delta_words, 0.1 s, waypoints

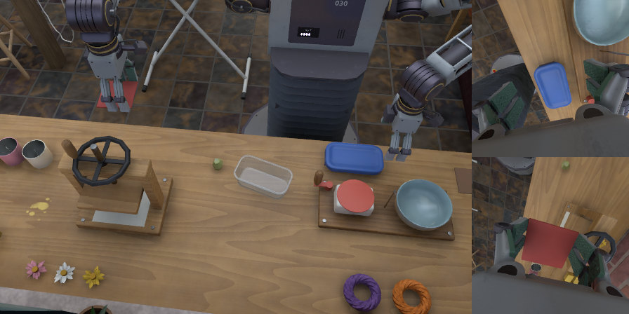R -299 737 660, 0 100 0, -7 0 -100, 84. L 396 926 632, 0 100 0, -12 0 -99, 112. Camera 1913, -3 84 54, 100 3 0

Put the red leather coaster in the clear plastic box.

R right 37 near 15 cw 21 close 10 L right 0
